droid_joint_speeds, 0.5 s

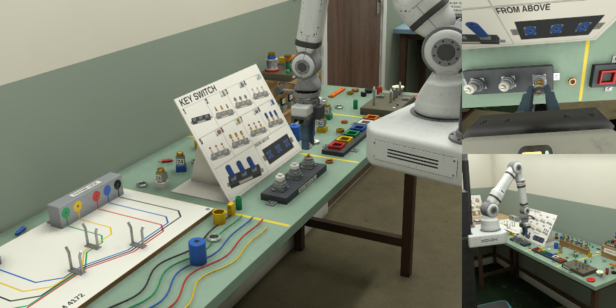R joints -21 35 136 -1 9 7, 391 125 91, 0 0 -100, 25 -97 0, 23. Torso joints 598. Base. Camera -633 1400 683, 68 -65 -35, -71 -71 -6

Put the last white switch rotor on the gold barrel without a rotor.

[0.01, 0.14, -0.04, 0.09, -0.09, -0.12, 0.87, 0.000, 0.000, 0.000, 0.000]
